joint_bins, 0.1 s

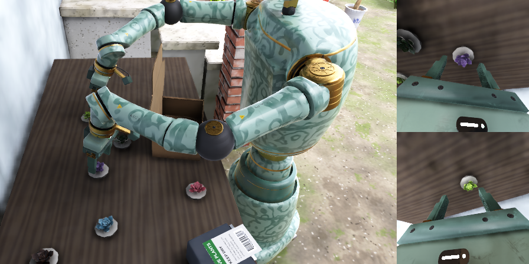R joints 100 16 -102 65 -127 83 -138, 673 -123 82, 34 -8 -94, 22 98 0, 72. L joints 86 23 -78 65 102 -95 42, 650 161 58, 17 -8 -98, 46 89 1, 72. Torso joints 275. Base. Camera 544 835 721, -20 -74 -64, -98 19 8

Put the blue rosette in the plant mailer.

126 126 128 122 129 126 126 167 128 128 128 128 128 128 128 167 128 128 128 128
